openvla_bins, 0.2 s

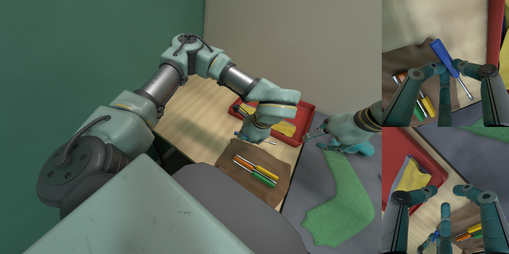R 440 42 451, 5 37 93, -49 82 -30, 31, tips 0 -24 147, 20 11 147, -20 12 147. L 226 41 513, 11 40 91, 35 -88 34, 7, tips 0 21 146, 5 -4 146, -6 -4 146. Base. Camera 481, 0 -64 -77

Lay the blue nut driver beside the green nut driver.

128 128 128 128 128 128 56 128 128 128 128 128 128 128 128 128 122 138 115 128 136 137 1 128 128 128 128 128 128 128 128 128 128 128 128
